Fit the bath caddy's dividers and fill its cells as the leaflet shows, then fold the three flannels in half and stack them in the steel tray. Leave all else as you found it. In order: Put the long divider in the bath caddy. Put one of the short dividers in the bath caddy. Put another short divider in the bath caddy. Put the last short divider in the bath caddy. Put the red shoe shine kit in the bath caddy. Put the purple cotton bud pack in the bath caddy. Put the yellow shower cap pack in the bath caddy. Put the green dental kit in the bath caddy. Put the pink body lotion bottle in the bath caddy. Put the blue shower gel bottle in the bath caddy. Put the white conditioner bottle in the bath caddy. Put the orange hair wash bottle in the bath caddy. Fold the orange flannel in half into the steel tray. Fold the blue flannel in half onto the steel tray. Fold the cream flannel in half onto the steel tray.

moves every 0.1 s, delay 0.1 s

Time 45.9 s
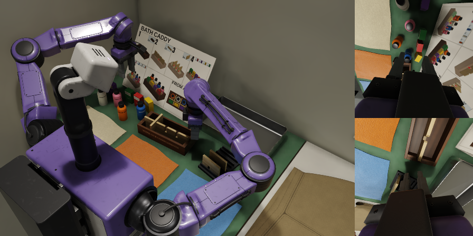C545 R517742468500600501516499599020e554698394 L449719535500600500566500575045e374671499

R523500480499520500500
R523500480499520500500
R523500480500520500500
R523500479500520500500
R522500480500520500500e507500475
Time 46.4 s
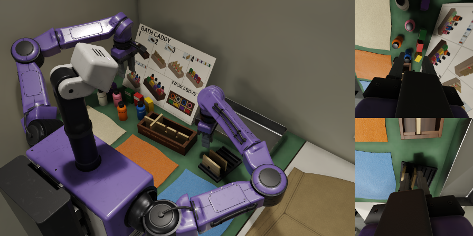C545 R528742458500600500546500589020e559696382 L449719535500600500566500575045e374671499

R522500480499520500500
R521502481499520500500
R520504483499519500500
R515512487500513500500
R510520492500507500500
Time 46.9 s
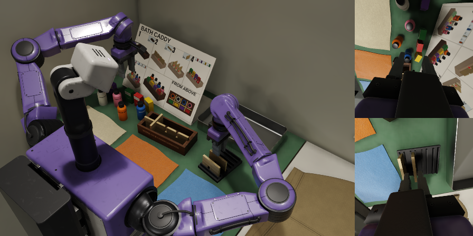C545 R537743450500600500572500570020e561695370 L449719535500600500566500575045e374671499

R504527496
R502528499e502515497
R500524499e501514500
R500517500
R500509500
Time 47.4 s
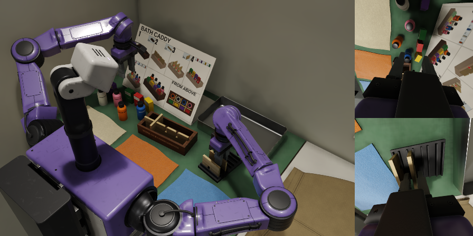C545 R539754448500600500574500567020e562701367 L449719535500600500566500575045e374671499

hold
hold
hold
R500500500500500500480
hold
hold
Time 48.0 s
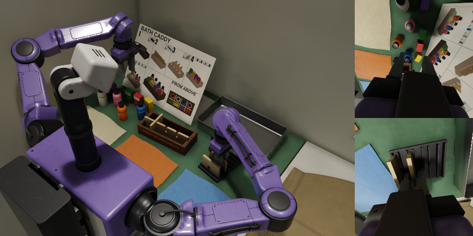C545 R539756448500600500574500567008e562702367 L449719535500600500566500575045e374671499

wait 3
R500492500
R500484500
R500473500
R499466500
R498462501e498483502
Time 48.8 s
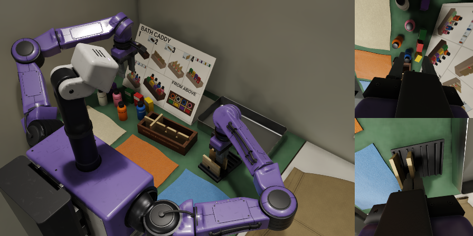C545 R539751448500600500574500567007e562699367 L449719535500600500566500575045e374671499

R497463502e497484506
R494473506499494500500
R490482510500488500500
R486492513500483500500
R483497515500481500500
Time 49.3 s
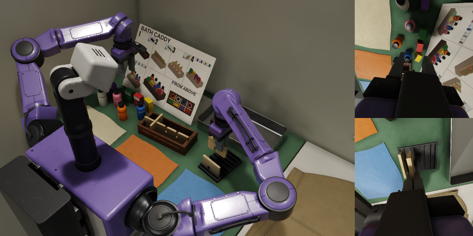C545 R537736450500600500570500572007e561692370 L449719535500600500566500575045e374671499

R482500516500481500500
R482500517501481500500e495506523
R482500517501481500500
R482500517500480500500
R482500517500480500500
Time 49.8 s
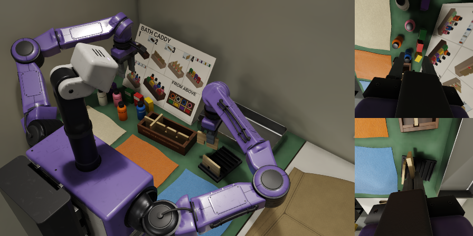C545 R529736458500600500545500589007e559693380 L449719535500600500566500575045e374671499

R482500516500480500500
R482500516501481500500
R482500516501481500500e492506520
R482500517501481500500e491508521
R482500517500481500500e490508521
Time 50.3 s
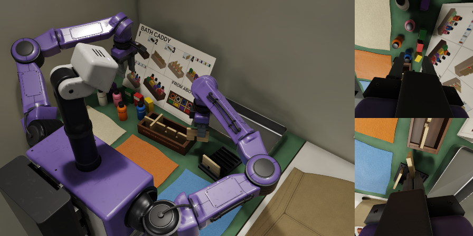C545 R521736465500600500514500599007e555695390 L449719535500600500566500575045e374671499

R483500517500481500500e489507521
R482500517500481500500e488507521
R482500516501481500500
R482500516501481500500
R482500516501481500500
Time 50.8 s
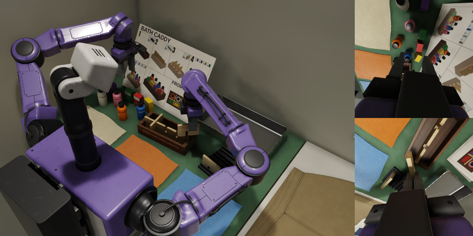C545 R512736473500600500484500599007e550698400 L449719535500600500566500575045e374671499

R482500517500480500500
R482500517500480500500
R482500517500481500500e483507519
R482500516501481500500e484510517
R482500516501481500500e483509517
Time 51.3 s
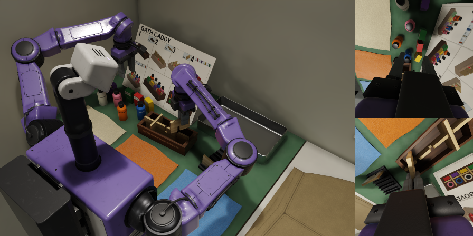C545 R504736481500600499454500589007e543700410 L449719535500600500566500575045e374671499

R482500516501481500500e482506517
R482500516500481500500e480507517
R482500517500481500500
R483501517500481500500
R485505514501483500500
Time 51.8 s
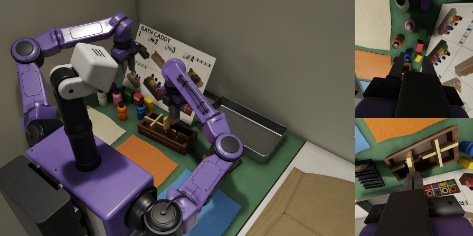C545 R496736489500600499429500570007e534703418 L449719535500600500566500575045e374671499

R488508511501487500500
R493511506501492500500
R497511503
R499508500
R500503500
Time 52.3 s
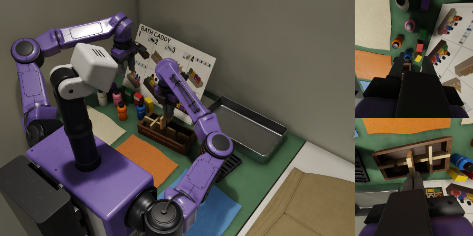C545 R491739494500600500417500556007e528707422 L449719535500600500566500575045e374671499

hold
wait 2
R500500499
hold
R501501499
R501502499
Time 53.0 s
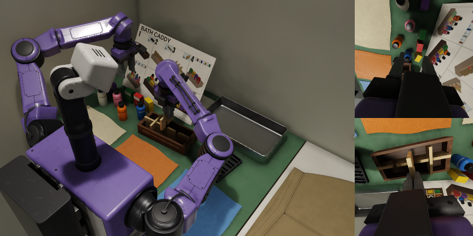C545 R491740494500600500417500556007e529707422 L449719535500600500566500575045e374671499

R500504499
R500505500
R500506500e499508500
R500506500
R500506500
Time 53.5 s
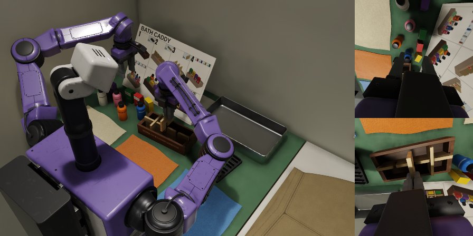C545 R491742494500600500417500556007e529709421 L449719535500600500566500575045e374671499

R500506500
R500507500
R500507499
R500507499
R500506500
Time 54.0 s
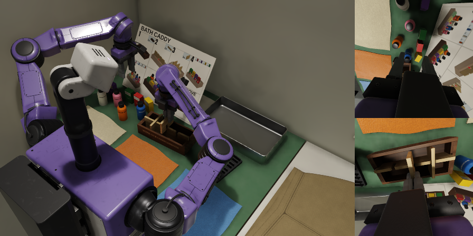C545 R491745494500600500417500556007e529712421 L449719535500600500566500575045e374671499

R500506500
R500506500
R500507500
R500507500
R500506500
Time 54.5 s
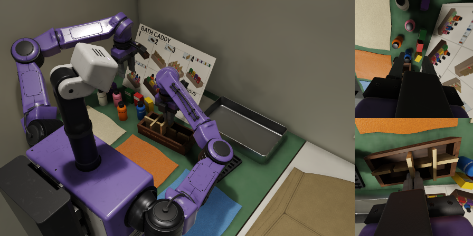C545 R491748494500600500417500556007e529713421 L449719535500600500566500575045e374671499

R500506500
R500506499
R500507499
R500507500
R500507500e498506501
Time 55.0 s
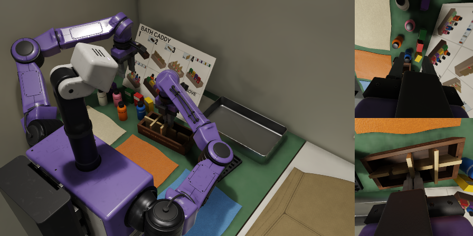C545 R491751493500600500417500556007e529715421 L449719535500600500566500575045e374671499

R500506500e498508500
R500506500
R500506500
R500506500
R500506499
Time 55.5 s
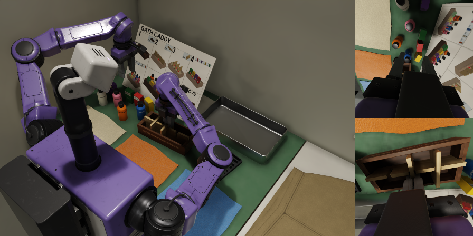C545 R491755494500600500417500556007e529718420 L449719535500600500566500575045e374671499

R500500500
hold
hold
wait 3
R500500499500500500513
hold
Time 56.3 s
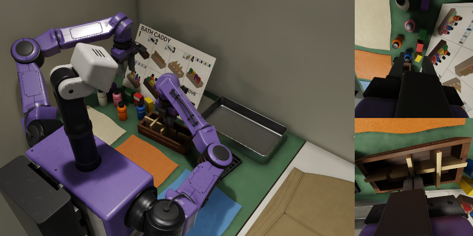C545 R491755494500600500417500556007e529718420 L449719535500600500566500575045e374671499

hold
hold
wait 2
R500492500
R500483500
R501471500
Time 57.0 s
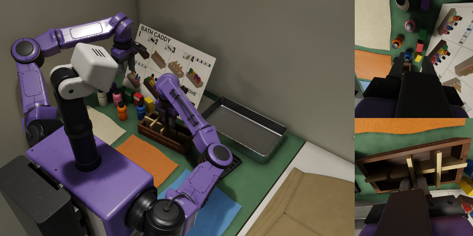C545 R491754493500600500417500556020e529718420 L449719535500600500566500575045e374671499

R501467498500501500500e501477503
R505471493500506500500e506481499
R509481488500512500500
R514490484500517500500
R516496482500519500500
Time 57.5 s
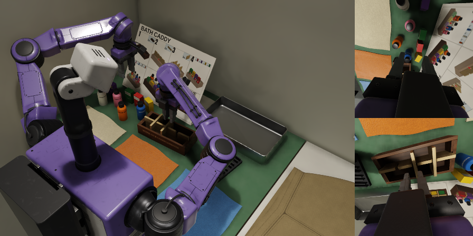C545 R493742491500600500421500561020e531709420 L449719535500600500566500575045e374671499

R516499480499520500500
R516501480499520500500e521494483
R516500480499520500500e519496483
R516501480500520500500
R516500480500520500500
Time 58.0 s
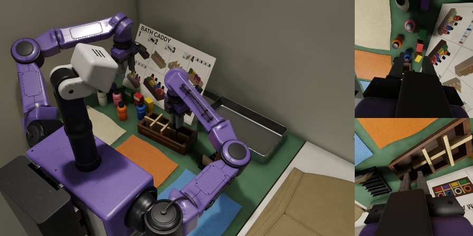C545 R500741483500600500444500583020e541706412 L449719535500600500566500575045e374671499

R516500480499521500500
R516500481499520500500
R516500481499520500500
R516500480500520500500e515497479
R516500480500520500500
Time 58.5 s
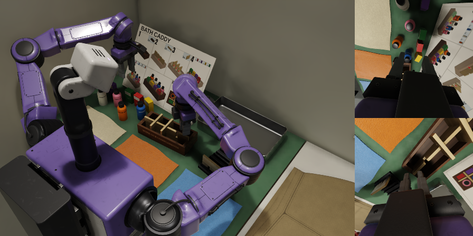C545 R507742473500600500474500596020e549702402 L449719535500600500566500575045e374671499

R516500480500520501500
R516500480499520501500
R516500480499520500500
R516500480499520500500
R516500480500520500500e510496477
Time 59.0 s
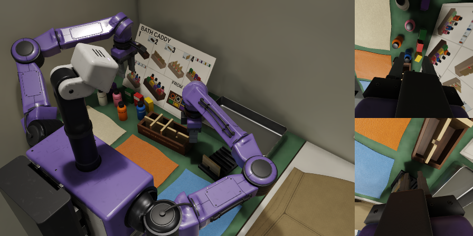C545 R515742464500600500506500600020e555700392 L449719535500600500566500575045e374671499

R516500480500520500500
R516500480500520500500
R517500481499520500500
R516500481499520500500
R516500480499520500500e506496475
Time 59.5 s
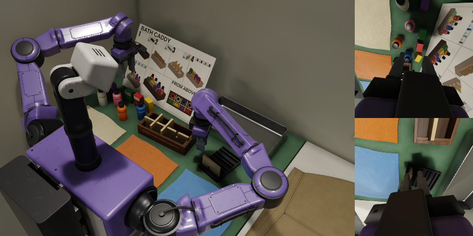C545 R522742455500600500538500593020e560697380 L449719535500600500566500575045e374670499

R516500480500520500500e505499476
R516500480500520500500
R515502482500520500500
R514505483499519500500
R510512487499514500500
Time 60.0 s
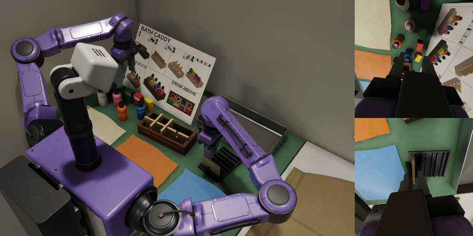C545 R529742446500600501565500576020e562696368 L449719535500600500566500575045e374670499

R507520492
R503526496e502515495
R501528499500500500500
R500523500
R500517500
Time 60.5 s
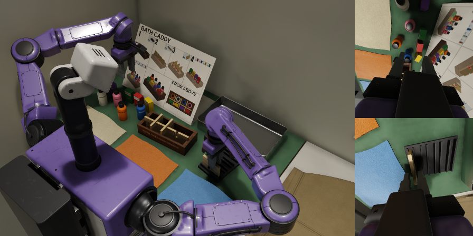C545 R532751442500600500574500567020e562700364 L449719535500600500566500575045e374671499

R500509499
hold
hold
hold
R500500500500500500480
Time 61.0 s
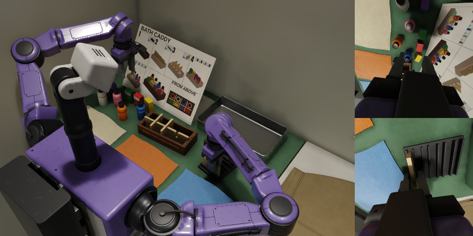C545 R532756442500600500574500567020e563702364 L449719535500600500566500575045e374671499

hold
hold
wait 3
R500492500
R500484500
R500473500
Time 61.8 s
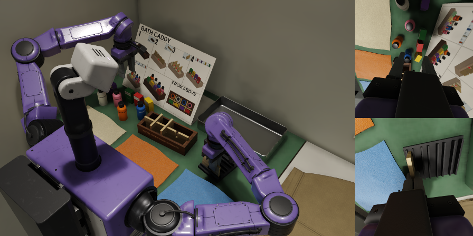C545 R532754442500600500574500567007e563702364 L449719535500600500566500575045e374671499

R499466500e499487501
R499462502
R498464503500499500500
R496473507500494500500
R493483510500488500500
